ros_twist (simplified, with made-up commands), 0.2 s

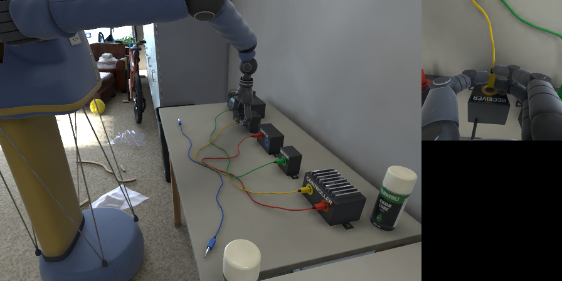R 813 -15 39, -6 -1 -100, -23 97 0, 5, tips 0 -15 158, 15 11 159, -15 14 159. Base. Camera 583 -1172 571, 7 88 -47, 100 -7 1

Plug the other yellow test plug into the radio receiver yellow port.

twist: {linear: {x: 0.025, y: 0.005, z: 0.000}, angular: {x: -0.02, y: -0.04, z: 0.00}}
gripper: {position: 0.000}
thumb: {thumb_x: 0.000, thumb_y: 0.000, thumb_z: 0.000}
index: {index_x: 0.000, index_y: 0.000, index_z: 0.000}
middle: {middle_x: 0.000, middle_y: 0.000, middle_z: 0.000}
cmd_vel: {linear: {x: 0.000, y: 0.000}, angular: {z: 0.00}}
